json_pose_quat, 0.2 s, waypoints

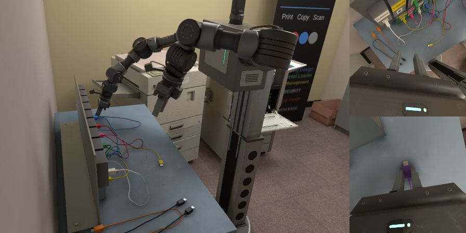R 648 -483 16, 40 -5 -91, -12 -99 0, 17. L 530 323 392, 24 -24 -94, -70 -72 0, 32. Base. Camera 827 1155 789, -36 -83 -43, -93 37 6
{"right": {"position": [0.648, -0.483, 0.016], "rotation": [0.014, 0.976, -0.061, 0.207], "gripper": 0.017}, "left": {"position": [0.530, 0.323, 0.392], "rotation": [0.064, 0.912, -0.372, 0.159], "gripper": 0.032}, "base": [0.000, 0.000, 0.000]}

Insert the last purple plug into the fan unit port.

{"right": {"position": [0.645, -0.482, 0.043], "gripper": 0.000}}
